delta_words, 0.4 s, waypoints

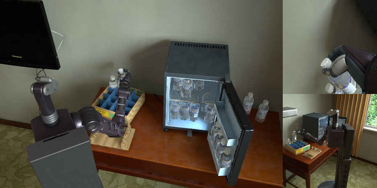R -174 1151 1546, -57 4 82, 82 -2 57, 24, tips 13 17 104, 19 55 105, 6 53 105, -9 36 47, -18 35 43. Base. Camera 1425, -2 66 75, 100 3 0

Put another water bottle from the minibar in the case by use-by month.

R left 17 down 9 away 30 tipaway 0 close 15t503521494i499489496m500491496r500500500l500500500 B500500500
